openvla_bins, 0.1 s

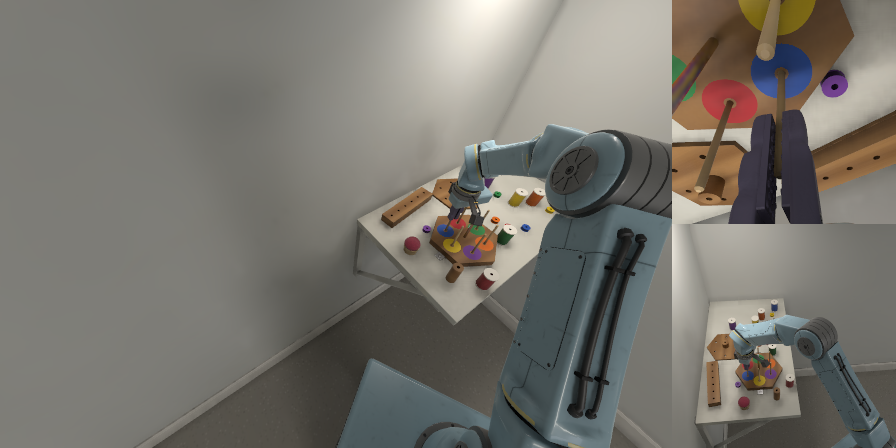R 344 -25 758, 0 64 77, -97 18 -15, 5. Base. Camera 656, 0 -65 -76

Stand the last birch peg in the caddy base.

128 128 128 128 128 128 0 128 128 128
